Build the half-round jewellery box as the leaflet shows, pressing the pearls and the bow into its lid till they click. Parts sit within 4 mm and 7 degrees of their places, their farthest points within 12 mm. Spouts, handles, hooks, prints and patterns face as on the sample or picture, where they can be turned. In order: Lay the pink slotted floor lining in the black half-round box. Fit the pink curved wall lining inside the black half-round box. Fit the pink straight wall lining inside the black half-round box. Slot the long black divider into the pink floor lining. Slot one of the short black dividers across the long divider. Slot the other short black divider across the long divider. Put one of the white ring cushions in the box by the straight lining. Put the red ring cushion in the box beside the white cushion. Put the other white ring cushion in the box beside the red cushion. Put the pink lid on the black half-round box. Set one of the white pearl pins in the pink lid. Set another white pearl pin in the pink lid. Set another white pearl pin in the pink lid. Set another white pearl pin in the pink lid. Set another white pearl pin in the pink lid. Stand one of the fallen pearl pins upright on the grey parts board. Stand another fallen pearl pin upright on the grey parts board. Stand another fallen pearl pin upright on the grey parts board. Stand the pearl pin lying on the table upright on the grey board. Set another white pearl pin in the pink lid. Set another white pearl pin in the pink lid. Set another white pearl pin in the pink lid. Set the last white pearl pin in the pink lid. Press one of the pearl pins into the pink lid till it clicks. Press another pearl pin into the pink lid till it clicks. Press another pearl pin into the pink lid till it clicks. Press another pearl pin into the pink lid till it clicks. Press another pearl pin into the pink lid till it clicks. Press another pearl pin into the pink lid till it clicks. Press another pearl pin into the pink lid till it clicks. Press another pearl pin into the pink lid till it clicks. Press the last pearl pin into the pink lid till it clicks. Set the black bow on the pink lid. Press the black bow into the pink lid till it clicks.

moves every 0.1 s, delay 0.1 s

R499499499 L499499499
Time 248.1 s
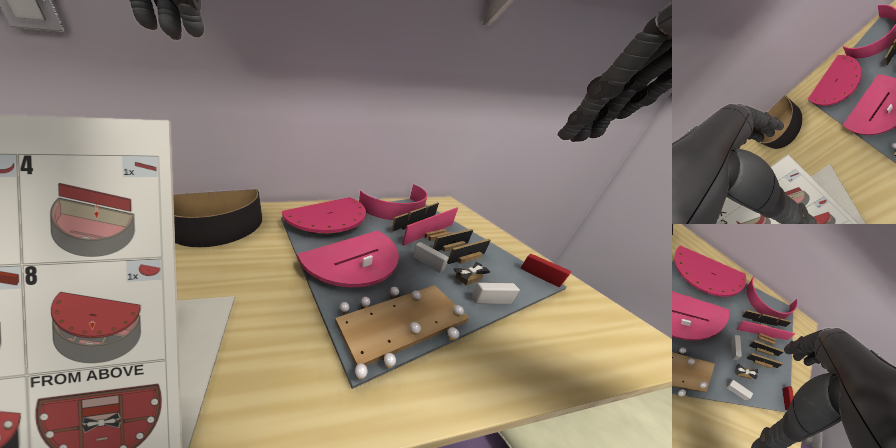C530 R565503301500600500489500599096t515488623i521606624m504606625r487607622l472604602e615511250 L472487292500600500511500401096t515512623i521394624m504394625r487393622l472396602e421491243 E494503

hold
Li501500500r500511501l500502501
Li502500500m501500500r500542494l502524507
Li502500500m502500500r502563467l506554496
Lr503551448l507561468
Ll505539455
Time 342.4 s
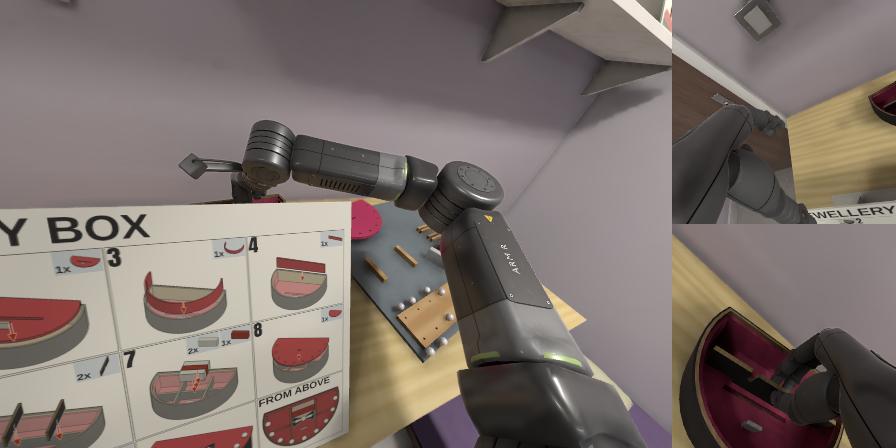C536 R462579356496600507447492584000t514539624i523554625m505554625r490543556l478542551e557534329 L430494284500600500561500421096t515512623i523394624m506394625r490460567l479461560e414498215 E462522

hold
R500499499
hold
R500499499
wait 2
R501501497
R502502496499499501500
R502502495
R502501495
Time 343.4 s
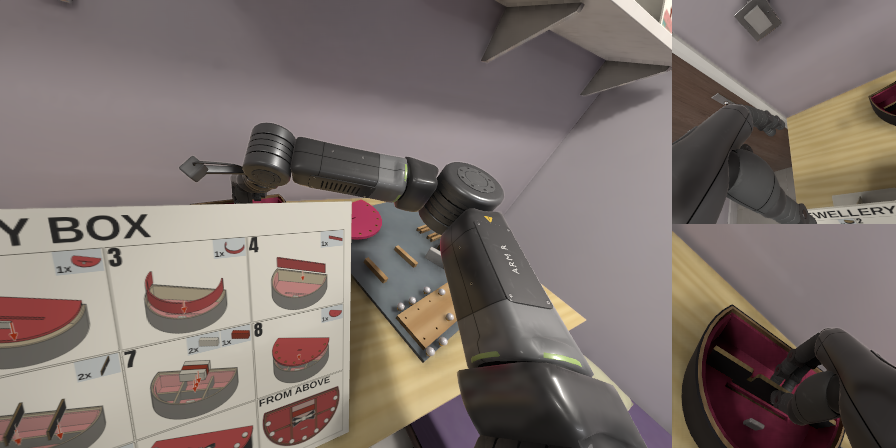C536 R463580356496600506447493584000t514539624i523554625m505554625r490543556l478542551e558535329 L429494284500600500561500421096t515512623i523394624m506394625r490460567l479461560e414498215 E462522

R501500496500500501500
hold
hold
R500501499
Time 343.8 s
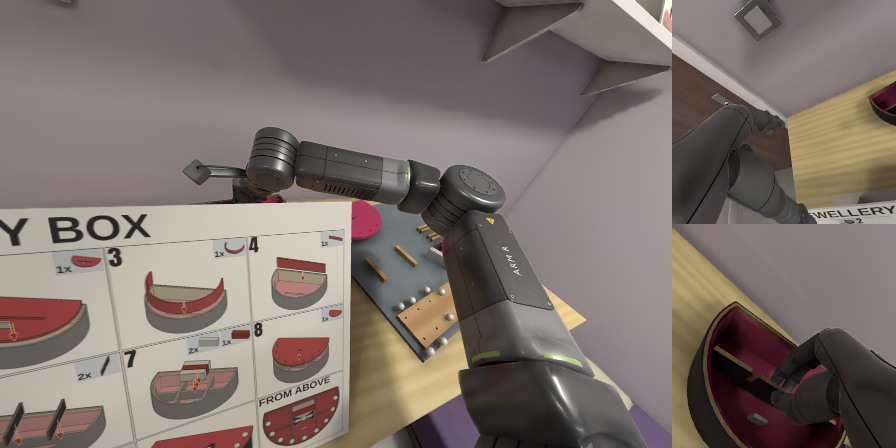C536 R463580355495600506446492584000t514539624i523554625m505554625r490543556l478542551e559536329 L429494284500600500561500421096t515512623i523394624m506394625r490460567l479461560e413498215 E462522

R500503499
R500505499
R500505499
R500505499
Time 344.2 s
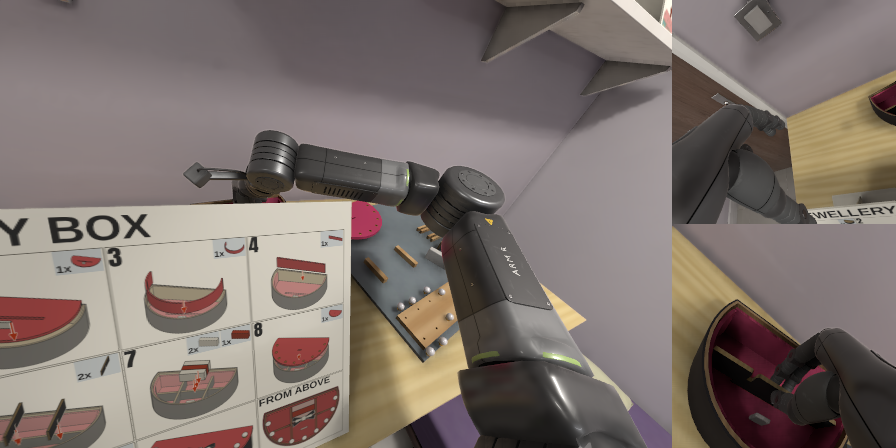C536 R463582355494600506446492584000t514539624i523554625m505554625r490543556l478542551e559536330 L429494284500600500561500421096t515512623i523394624m506394625r490460567l479461560e413498215 E462522

R501506498
R500507498
R500507499
R500505499
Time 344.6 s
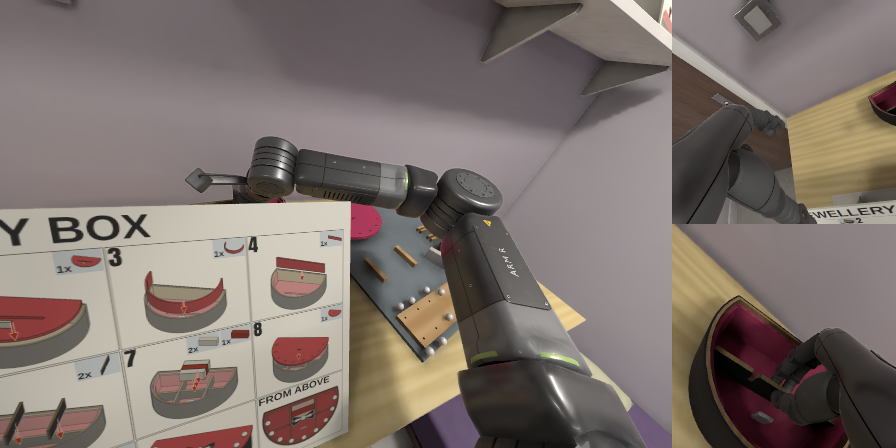C536 R463584355494600506446492584000t514539624i523554625m505554625r490543556l478542551e559537330 L429494284500600500561500421096t515512623i523394624m506394625r490460567l479461560e413498215 E462522

R501505499500500499500
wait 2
R500504499t500509497i499495498m500496498
R500503499t501500500i500499500m500499500
R501502499t500499500i500501500m500501500
R501501498t500499500i500502500m500502500
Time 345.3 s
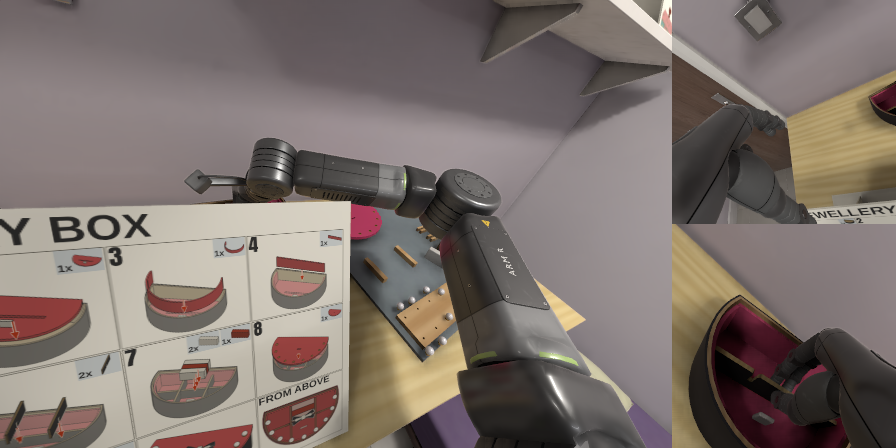C536 R463584355494600506446492584001t514538624i523554625m506554625r490543556l478542551e558538330 L429494285500600500561500421096t515512623i523394624m506394625r490460567l479461560e413498216 E462522

R501498498t500499500i500502500m500502500
R500496498t500498500i500503500m500503500
R500496499t500494500i500507500m500507500r500500503l500498503
R500496499t501494500r500499504l500499503
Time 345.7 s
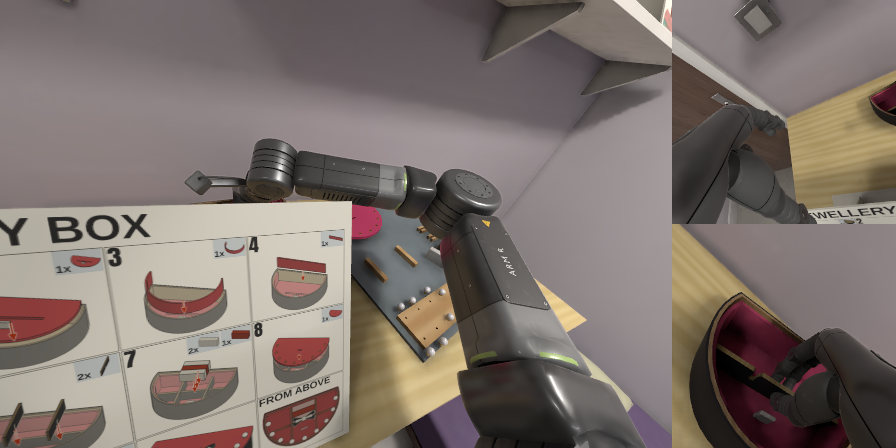C536 R463584355495600506446492584006t514536624i523557625m506557625r490543556l478542551e559537330 L430494284500600500561500421096t515512623i523394624m506394625r490460567l479461560e414498215 E462522

R500492499r500498507l501498506
R500486499m501502500l500499503e500491498
R500478499r500500504
R500472499r500500502l500500502
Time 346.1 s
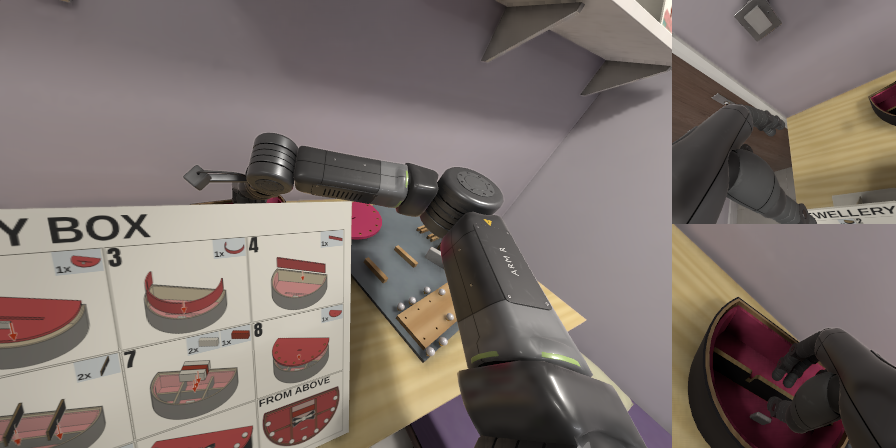C536 R463582355495600506446492584017t515531624i523563625m506563625r490541562l478540556e559536329 L429494284500600500561500421096t515512623i523394624m506394625r490460567l479461560e413498215 E462522

R500474499r500500502
R500481499
R500490498r500500502l501500501
R500496498
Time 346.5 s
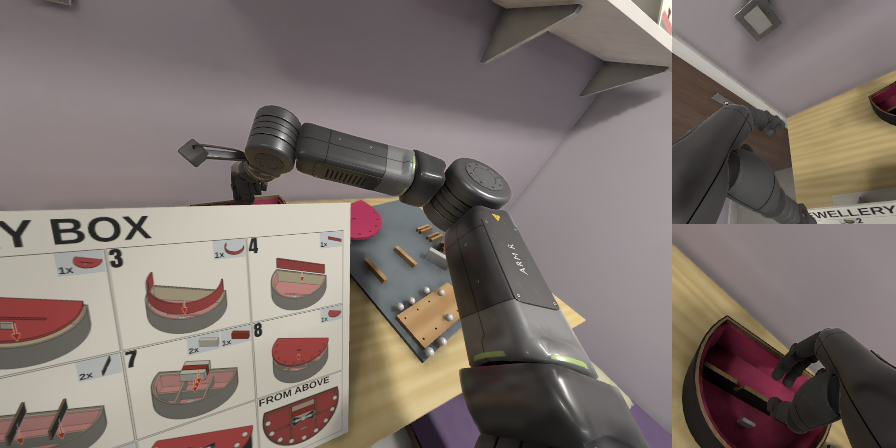C536 R463573355495600506446492584018t515530624i523563625m507564625r490541565l478540558e558532329 L429495285500600500561500421096t515512623i523394624m506394625r490460567l479461560e413498215 E462522

Rl500500501
Rl500499501
hold
R503499500t500503499i500498499m500499499
R508498500t501514496i499493498m499494498r500500498l501500499
R516498501t500505499i500498500m500498500r500500499l501500500
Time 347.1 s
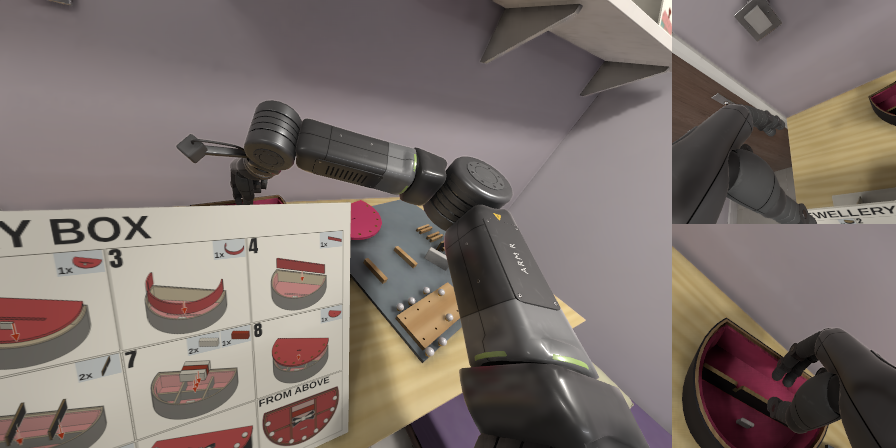C536 R463572355495600506446492584017t515531624i523563625m507563625r490541566l478539559e559532329 L429495285500600500561500421096t515512623i523394624m506394625r490460567l479461560e413498215 E462522

R525498502t502515495i499493498m500493498r500500498l500501498
R535498504500499500500t500493502i501503501m500502501r500500501l500500501
R543497505m500502501e540506493
R550496506e546507489
